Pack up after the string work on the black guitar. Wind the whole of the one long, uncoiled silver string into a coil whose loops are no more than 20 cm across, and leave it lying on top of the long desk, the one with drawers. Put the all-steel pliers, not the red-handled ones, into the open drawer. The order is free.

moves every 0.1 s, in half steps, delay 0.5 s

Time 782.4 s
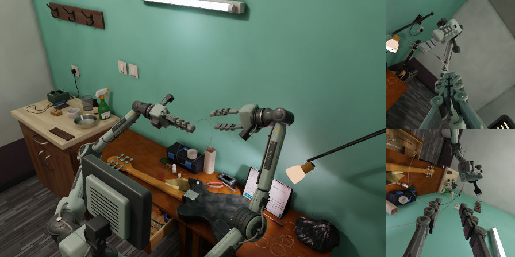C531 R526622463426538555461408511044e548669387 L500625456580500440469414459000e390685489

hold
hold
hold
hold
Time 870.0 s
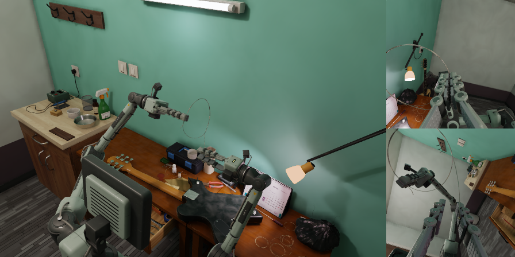C531 R513656458420500560510598514024e532733401 L493622469580500440446456428000e393688490

hold
hold
hold
hold
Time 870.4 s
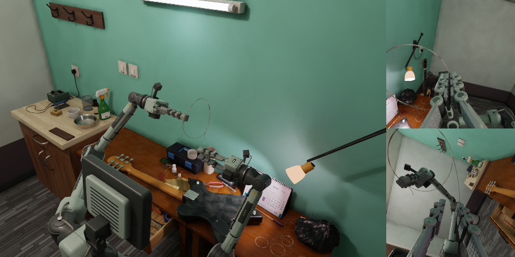C531 R513656458420500560510598514024e532733401 L493621469580500440446456428000e393688490

hold
hold
hold
hold
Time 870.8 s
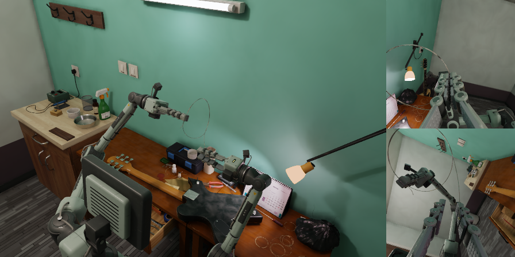C531 R513656458420500560510598514024e532733401 L493621469580500440446456428000e393688490

hold
hold
hold
hold
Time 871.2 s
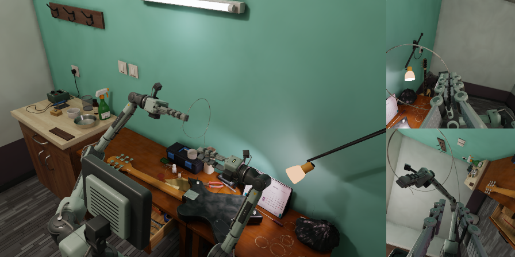C531 R513656458420500560510598514024e532733401 L493622469580500440446456428000e393688490

hold
hold
hold
hold
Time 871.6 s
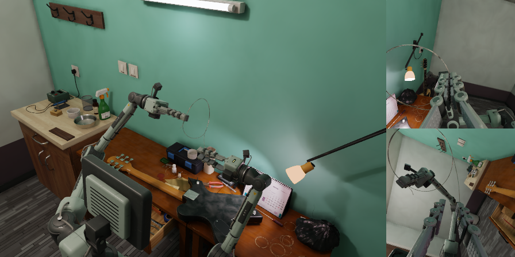C531 R513656458420500560510598514024e532733401 L493621469580500440446456428000e393688490

hold
hold
hold
hold
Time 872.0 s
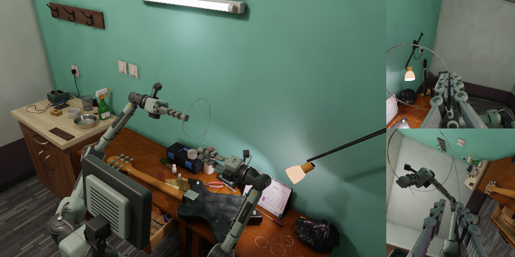C531 R513656458420500560510598514024e532733401 L493621469580500440446456428000e393688490

hold
hold
hold
R482514513506500495508
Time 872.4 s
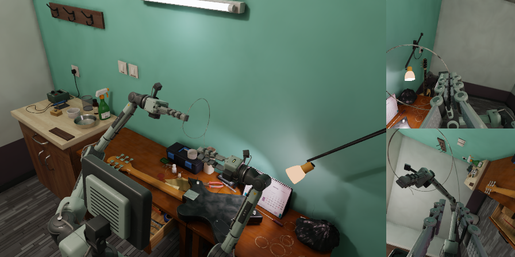C531 R513656458420500560510598514024e532733401 L493621469580500440446456428000e393688490

R463530528514500489500
R450540540518500487500
R445544544521500484516e454536509
R441542544526500481500e450534510
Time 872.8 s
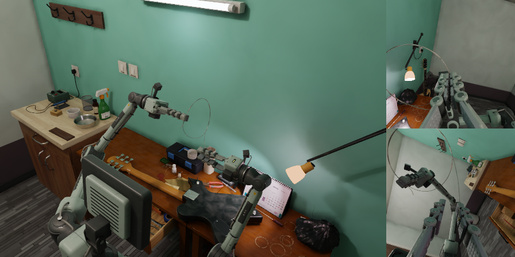C531 R513656458420500560510598514024e532733401 L493622469580500440446456428000e393688490

R438540544530500477500e455532506
R440540543535500474500e460530503
R448538541537500472496e466526501
R489536526537500472500e487518492
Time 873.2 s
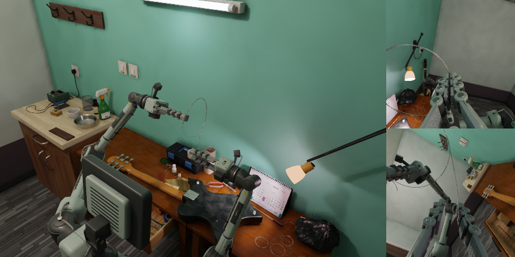C531 R503664466420500560520594526035e524740403 L494621469580500440446456428000e393687490

R532530506534500475500
R561510482526500481500
R569488468518500487487
R568468481511500492500 L500500500
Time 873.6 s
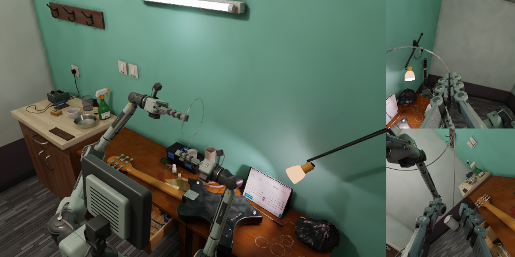C531 R490672475420500560537579549040e515746404 L493622469580500440446456428000e393687490

R562458503e538452511
R550462513e528452514
R535468514500502500500e520462510
R519482508
